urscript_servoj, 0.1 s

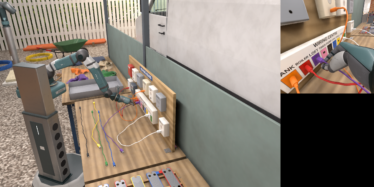R joints 73 61 98 -42 63, 297 -646 122, 69 -41 -60, -48 -88 5, 3, tips 15 33 124, 16 60 126, 6 43 74. Torso joints 707. Base. Camera -1245 -1406 964, 83 38 -40, 40 -92 -4
servoj([1.2722, 1.0574, 1.7085, -0.7352, 1.1046])
rq_move(247)
set_thumb([0.015, 0.033, 0.124])
set_index([0.016, 0.060, 0.126])
set_middle([0.006, 0.043, 0.074])
set_torso([0.707])
set_base([0.000, 0.000, 0.0000])

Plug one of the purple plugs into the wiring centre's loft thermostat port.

servoj([1.2733, 1.0574, 1.7086, -0.7349, 1.1040])
rq_move(255)
set_thumb([0.015, 0.037, 0.124])
set_index([0.017, 0.054, 0.126])
set_middle([0.006, 0.044, 0.075])
set_base([0.000, 0.000, 0.0006])
